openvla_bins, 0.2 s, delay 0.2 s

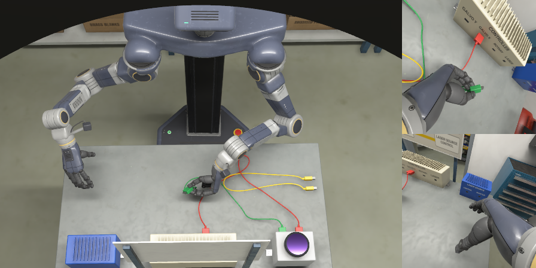R -393 128 1818, 37 37 85, -1 92 -40, 96, tips 15 -12 123, 21 106 124, 4 106 125, -13 107 122, -28 104 102. L -31 199 1860, -92 24 31, -36 -82 -44, 6, tips 15 -35 125, 23 -57 125, 6 -56 126, -10 -43 56, -22 -42 51. Base. Camera 1866, 0 -40 -92

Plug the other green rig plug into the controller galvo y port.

128 128 128 128 128 128 255 128 128 128 128 128 128 128 128 128 128 128 128 128 128 128 143 138 124 146 107 117 0 128 128 128 128 128 128 128 128 128 128 128 128 128 128 128 128 128 128
